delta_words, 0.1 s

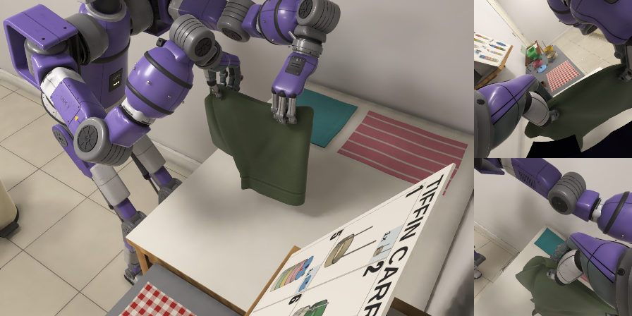R -57 611 889, 0 100 0, 53 0 85, 4, tips 15 41 123, 22 60 125, 4 60 124, -13 57 122. L 90 611 799, 0 100 0, 53 0 85, 3, tips 17 -43 121, 19 -62 125, 4 -60 124, -13 -57 122. Base. Camera 1744, -2 68 73, 100 3 0

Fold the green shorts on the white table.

R right 0 close 4t503524488i498483494m500494498r500498499 L up 1 close 3t502480490i500518493m500507497r500501499 B500500500
